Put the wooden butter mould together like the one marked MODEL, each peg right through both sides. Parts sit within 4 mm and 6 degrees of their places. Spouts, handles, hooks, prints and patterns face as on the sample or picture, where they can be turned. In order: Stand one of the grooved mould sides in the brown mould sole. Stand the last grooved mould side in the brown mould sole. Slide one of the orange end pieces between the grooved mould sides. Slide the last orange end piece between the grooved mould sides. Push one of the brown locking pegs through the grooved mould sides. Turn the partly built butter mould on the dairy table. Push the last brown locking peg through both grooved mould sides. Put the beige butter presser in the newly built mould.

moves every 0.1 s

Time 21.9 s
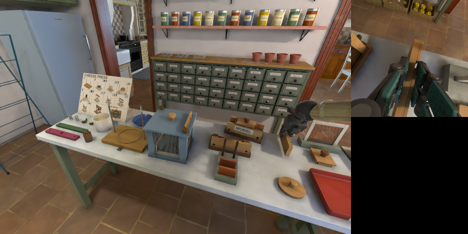C531 R645627428518585550594500466016e655528292

R485473489500509500500
R478476483500513500500
R473477481499516500500
R471476481499518500500
R470477483499519500500
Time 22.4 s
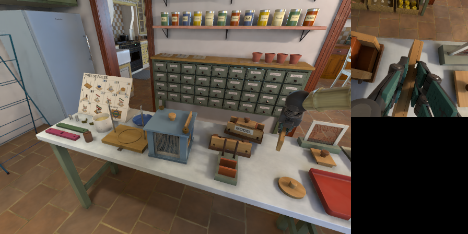C531 R632613419531585543581500441016e648515290

R470477484499520500500
R470479487499519500500
R470482490500519500500
R471488492500519500500
R471494494499519500500
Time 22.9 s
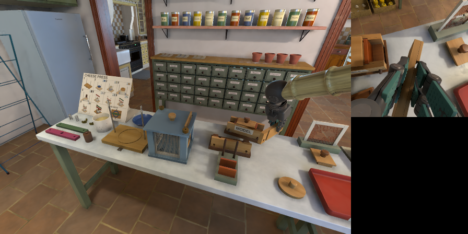C531 R617604412544585529555501416016e634502295

R471497497499519500500
R471499499500518500500
R472499502500518500500
R472499504500519500500
R472500506500519500500
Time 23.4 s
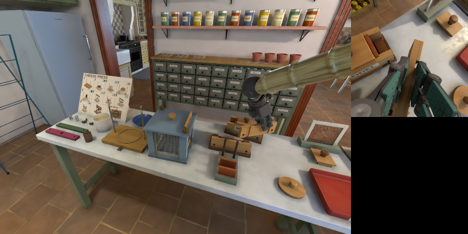C531 R602604412551585512522500402016e617499307

R472501508500518500500
R473503511500518500500
R474507513500518500500
R474513516500518500500
R475517517500518500500
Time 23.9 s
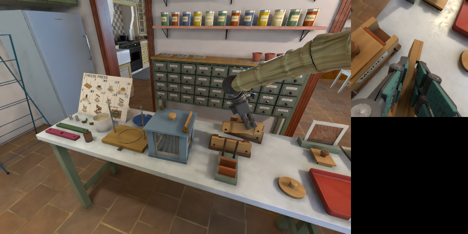C531 R587609419552585493487500401016e600504322

R479518515500515500500
R482516513500512500500
R488512510501509500500
R492507506501505500500
R497502502
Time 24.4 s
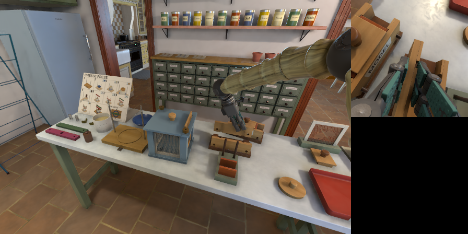C531 R580615425550585484469500405016e590513333

R499500500
hold
hold
R499504500500500501500
R498509500501500502500
R499514500501500503500
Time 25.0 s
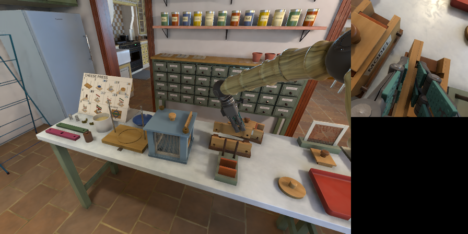C531 R580618425549586485470500405016e590514334

R499516500501500503500
R499516499501500502500
R500514498
R500511499
R500507499500500501500
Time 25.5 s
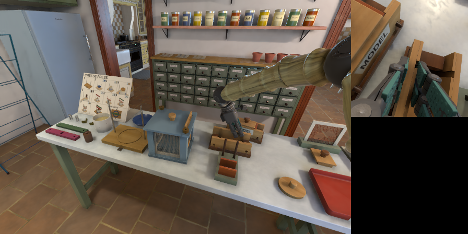C531 R579626424546587486469501405016e592518335

R501504499
R503501499
R503499499
R503500499500500499500
R501501499500500498500
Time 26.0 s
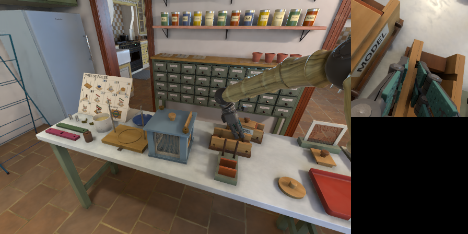C531 R581627424546588485469500405016e593518335

R499502500499500497500
R498502500
R498502500499500499500
R499502500500500499500
hold
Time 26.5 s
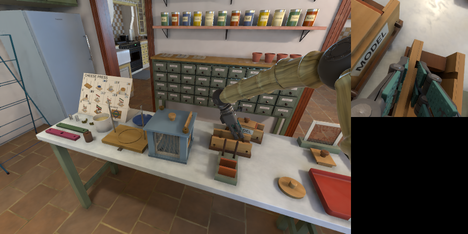C531 R580628424549586485469500405016e590519337

hold
R500500500500500500500
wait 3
R500500500500500500516
hold
hold
